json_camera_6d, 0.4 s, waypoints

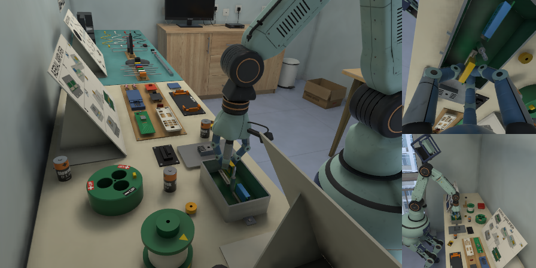R 65 73 675, -7 86 51, -94 12 -33, 5, tips 0 -16 146, 7 6 143, -4 6 145. Base. Camera 1287, 6 -86 -51
{"arm": {"position": [0.065, 0.073, 0.675], "rotation": [0.339, 0.504, -0.794, -0.938, 0.115, -0.328], "gripper": 0.005, "thumb": [0.000, -0.016, 0.146], "index": [0.007, 0.006, 0.143], "middle": [-0.004, 0.006, 0.145]}, "base": [0.000, 0.000, 0.000]}

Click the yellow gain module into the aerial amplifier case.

{"arm": {"position": [0.064, 0.077, 0.677], "rotation": [0.343, 0.498, -0.796, -0.937, 0.124, -0.326], "gripper": 0.020, "thumb": [0.000, 0.010, 0.131], "index": [-0.016, -0.009, 0.123], "middle": [0.021, -0.015, 0.121]}, "base": [0.000, 0.000, 0.000]}
